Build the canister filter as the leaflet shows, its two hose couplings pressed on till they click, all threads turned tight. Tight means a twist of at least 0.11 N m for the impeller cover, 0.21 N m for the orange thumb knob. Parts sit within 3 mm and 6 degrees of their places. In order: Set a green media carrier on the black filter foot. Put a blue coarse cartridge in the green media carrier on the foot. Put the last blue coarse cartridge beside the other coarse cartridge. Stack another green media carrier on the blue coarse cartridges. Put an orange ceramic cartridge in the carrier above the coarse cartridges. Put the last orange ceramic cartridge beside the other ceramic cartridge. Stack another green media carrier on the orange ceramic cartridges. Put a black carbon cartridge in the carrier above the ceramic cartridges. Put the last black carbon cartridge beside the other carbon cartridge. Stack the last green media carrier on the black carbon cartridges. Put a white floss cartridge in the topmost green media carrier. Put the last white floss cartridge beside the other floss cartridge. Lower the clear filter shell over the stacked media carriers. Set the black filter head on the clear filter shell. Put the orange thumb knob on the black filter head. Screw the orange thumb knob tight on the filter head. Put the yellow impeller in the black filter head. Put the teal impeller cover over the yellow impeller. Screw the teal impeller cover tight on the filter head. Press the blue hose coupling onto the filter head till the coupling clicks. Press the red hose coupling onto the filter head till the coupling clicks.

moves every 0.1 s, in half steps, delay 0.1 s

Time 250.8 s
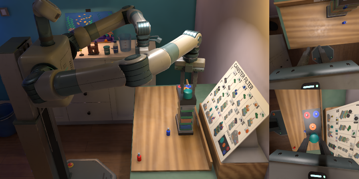C531 R555663506500600499596500471041e494598446 L506668569500600500500500400037e485603651

R498498498500630500500
R498498498500630500500
R498498500500628500500
R498498500500628500500e499484512
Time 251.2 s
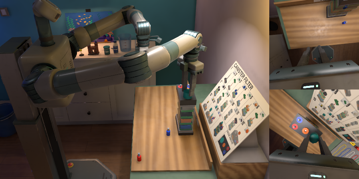C531 R555663506499600500539500408041e494595447 L506668569500600500500500400037e485603651

R498498500500630500500
R498498498498630500500
R498498498498630500500
R498498498498628500500
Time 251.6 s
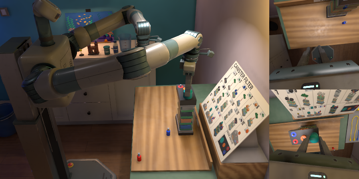C531 R555663506499600500463500407041e493592448 L506668569500600500500500400037e485603651

R498498498500628500500
R498498498500628500500e495476514
R498498498498630500500
R498498498498630500500
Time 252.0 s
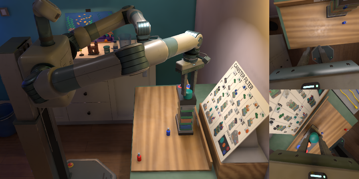C531 R555663506499600501408500460041e492588448 L506668569500600500500500400037e485603651

R498498498498630500500
R498498498500628500500
R498498498500622500500
R498498498500586500500
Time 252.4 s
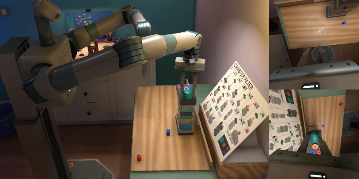C531 R555663506500600501404500527041e490583451 L506668569500600500500500400037e485603651

hold
hold
R498498498500504500500
hold
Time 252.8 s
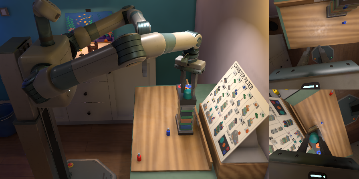C531 R555663506500600501420500561041e489581452 L506668569500600500500500400037e485603651

hold
hold
R498498498500456500509
R498498498500412500500
R498498498500382500500
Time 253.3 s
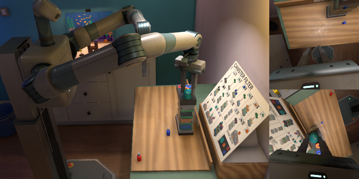C531 R555663506500600501417500556041e490581451 L506668569500600500500500400037e485603651

R498498498500374500500
R498498498500372500500
R496498500500372500500
R496498500500372498500
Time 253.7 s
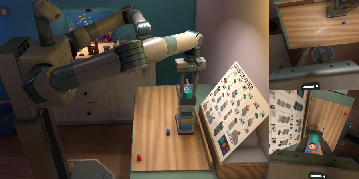C531 R556663506499600501401499487050e491586450 L506668569500600500500500400037e485603651

R496498498500370498500
R498498498500370500500
R498498498500370500500e508522504
R498498498500372500500
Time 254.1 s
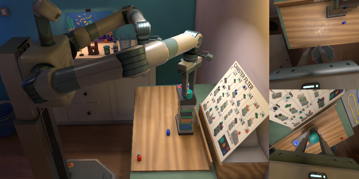C531 R555663506499600500439500421050e492590448 L506668569500600500500500400037e485603651

R498498498500372500500
R496498498500372500500
R498498500502370500500
R498496500502370500500
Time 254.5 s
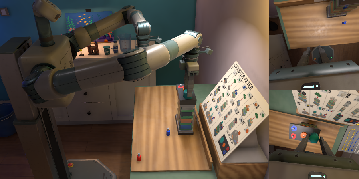C531 R555663506499600499512499401050e493593448 L506668569500600500500500400037e485603651

R498498498500372500500
R498498498500372500500
R496498498500372500500e504514502
R496498498500370500500
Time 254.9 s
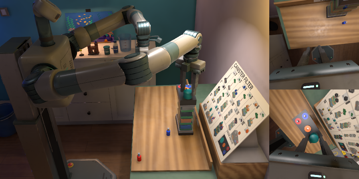C531 R556663506500600499578500438050e494597447 L506668569500600500500500400037e485603651

R498498500500370500500
R498498500500370500500
R498498498500386500497
R498498498500460500496
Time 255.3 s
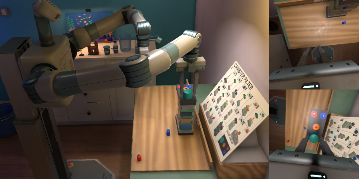C531 R556663506500600499599500511050e495599446 L506668569500600500500500400037e485603651

R498498498500544500500
R496498500500602500497e501490510
R496498500500626500500
R496498498500632500497
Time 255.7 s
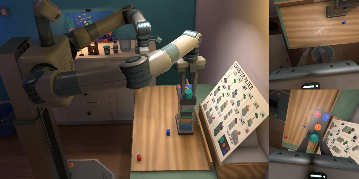C531 R556663506500600499600500507043e495599446 L506668569500600500500500400037e485603651

R498498498500634500500
R498498498500634500500
R498498498500634500500e499486510
R498498498500634500500
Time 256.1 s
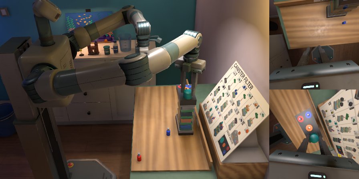C531 R555663506499600499575500434042e494597447 L506668569500600500500500400037e485603651

R498498498500634500500
R498498498498634500500
R498498498498634500500
R498498498498634500500e495480512
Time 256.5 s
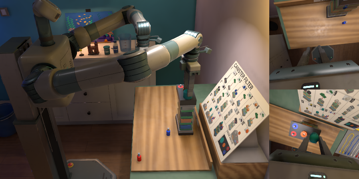C531 R555663506499600500504500400042e493593447 L506668569500600500500500400037e485603651

R498498500500626498500
R496498500500588498500
R496498500500546500500
hold
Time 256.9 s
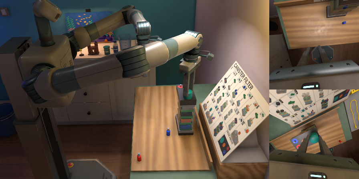C531 R555663506499600501436500423042e492590448 L506668569500600500500500400037e485603651

hold
hold
R498498498500528500500
R498498500500556500500
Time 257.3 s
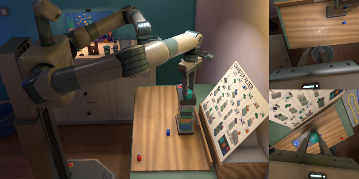C531 R555663506499600501432500427042e492589448 L506668569500600500500500400037e485603651

R498498500500574500500
R496496500500576500500
R498496500498554500500
hold
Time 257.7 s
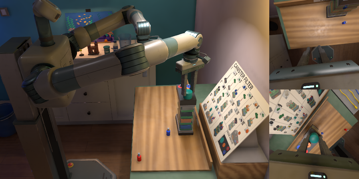C531 R556663505499600501410500457042e492588449 L506668569500600500500500400037e485603651

R498498500500510500500
hold
hold
hold
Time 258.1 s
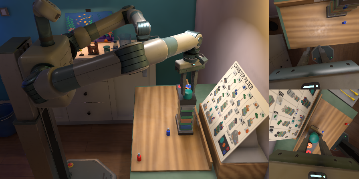C531 R555663506499600501405500468042e492587449 L506668569500600500500500400037e485603651

R498498498500528500500
R498498500500554500497
R498498500500574500500
R498498500500576500500
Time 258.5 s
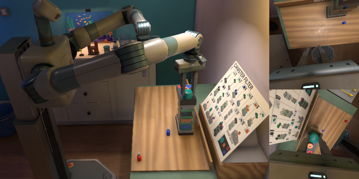C531 R555663506499600501402500481042e491587449 L506668569500600500500500400037e485603651

R498498500500554500500
hold
R498498498500510500500
R498498498
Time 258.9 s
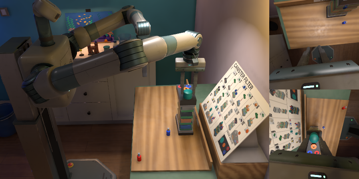C531 R555663506500600501401500515042e491585450 L506668569500600500500500400037e485603651

hold
hold
R498498498500502500508
hold
hold
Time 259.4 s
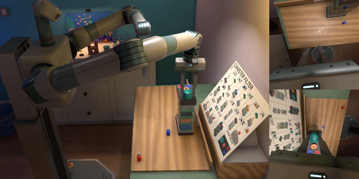C531 R555663506500600501401499516041e491585450 L506668569500600500500500400037e485603651

hold
R496490500 L498498506
R496476500 L499498518
R496464502498498500500 L498498536
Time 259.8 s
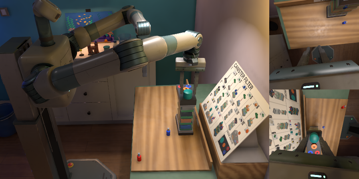C531 R556662506500600501401499517049e491585450 L506668570500600500500500400037e485603652

R492458508498494500500 L499498558
R487464519496488500497 L500498580
R480474531492480500500 L501498598
R474488543490470501500 L501498602
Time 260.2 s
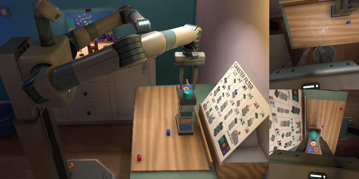C531 R554656508499600499401500512046e490582452 L506668581500600500500500400037e480605659

R469500554486462499500 L501498596e441512563
R467508552486458499497 L500498578
R464512540486458499500 L499498556
R461512522486458499497 L498498534
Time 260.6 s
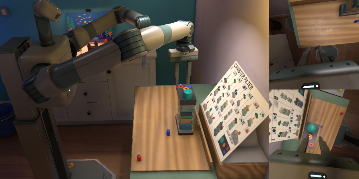C531 R549656517501600491401500490043e490580459 L507668597500600499500499400037e469608671

R460514502486458497500 L499498514
R459514484486456495500e490480493
R460514466486456495500e487480475
R457518452486458495497
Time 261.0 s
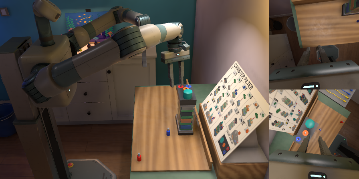C531 R543659517507598483407500464040e489577461 L507668600500600500500500400037e466608674

R457530442488458493500
R461550442490460493500
R465576446490464495500
R472600455492472496497
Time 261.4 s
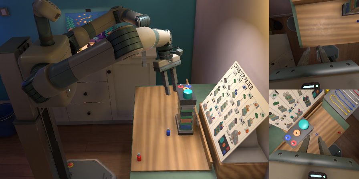C531 R536665508516596479419501442037e486574452 L507668600500600500500500400037e466608674

R478618469494480496500
R485626479496488496500
R489630489e532570508
R494624494e531570512
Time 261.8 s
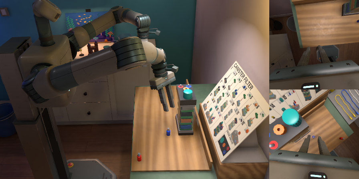C531 R533686503521595477426500433034e489582448 L507668600500600500500500400037e466608674

R496612496e529570517
R498590498e523560513
R498566500e517546511
R498540498
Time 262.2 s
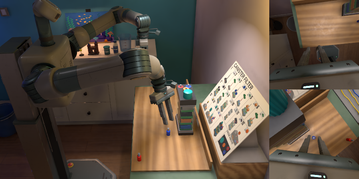C531 R533704503521595477426500432034e494594450 L507668600500600500500500400037e466608674

hold
hold
R496500498
hold
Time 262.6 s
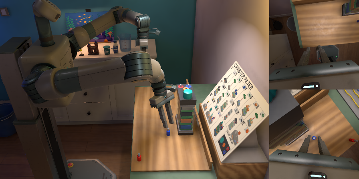C531 R533709503521595477426500432034e495597451 L507668600500600500500500400037e466608674

hold
hold
hold
L498498496
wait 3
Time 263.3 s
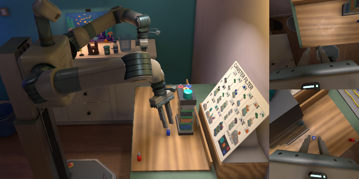C531 R533709503521595477426500432034e495597451 L507668600500600500500500400037e466608674

R500512498
R500528496
R498546496e512550495
R498556496500498500500e514570491
R498556498
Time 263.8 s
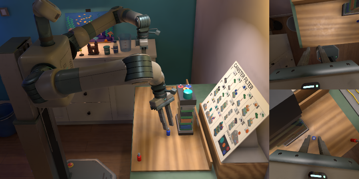C531 R533712502521595477426500432034e496601451 L507668600500600500500500400037e466608674

R498544498
R498526498
hold
hold
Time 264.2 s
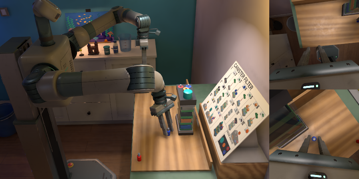C531 R533721502521595477427500432034e498609450 L507668600500600500500500400037e466608674

R498498498502500500477
hold
hold
hold
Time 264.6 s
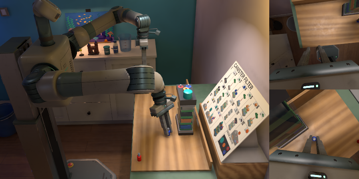C531 R533722502521595477427500432019e498610450 L507668600500600500500500400037e466608674

R498498500
R498498500500500500490
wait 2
R498484498
R498466502
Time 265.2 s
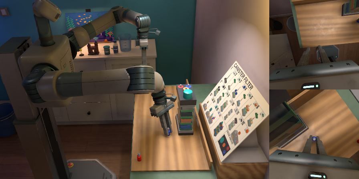C531 R533722502521595477427500432018e498610450 L507668600500600500500500400037e466608674

R495442520
R492424542500498500500
R487410567
R484404581500496500500e497444560
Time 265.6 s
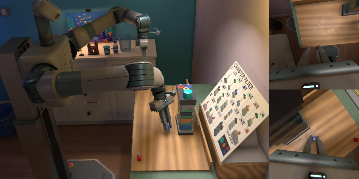C531 R533714506521595478427500432018e497605451 L507668600500600500500500400037e466608674

R483400591
R483400593500496500500
R485400593500496500500
R487398593500496500500
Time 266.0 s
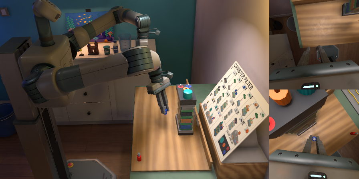C531 R530699519522595478428500430018e496594462 L507668600500600500500500400037e466609674

R495394588500496500500
R504390582500496500500
R521386567500494500500
R541384548500494500500
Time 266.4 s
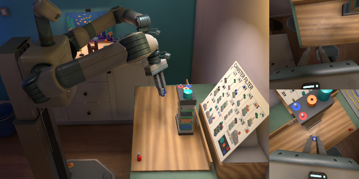C531 R529679537522595478430500429018e494586474 L507668600500600500500500400037e466608674

R565392517500494500500
R583404488502494498500
R598420463
R603436447502496498500
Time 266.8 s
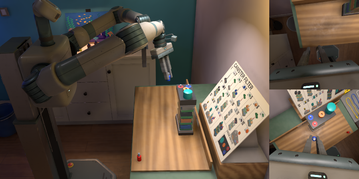C531 R539660542522595479433499426018e491581479 L507668600500600500500500400037e466608674

R599456443500496498500
R587476447
R562500461
R537520476
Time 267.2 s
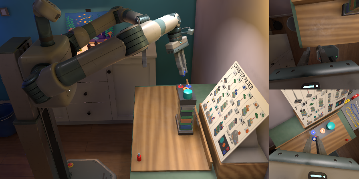C531 R555652534522595480434500425018e492582477 L507668600500600500500500400037e466608674

R515524487500498498500
R504520494
R498512496
hold
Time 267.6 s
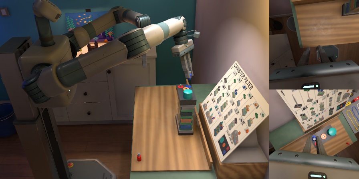C531 R562655531523595480435500424018e494585476 L507668600500600500500500400037e466608674

R498500498
hold
hold
hold
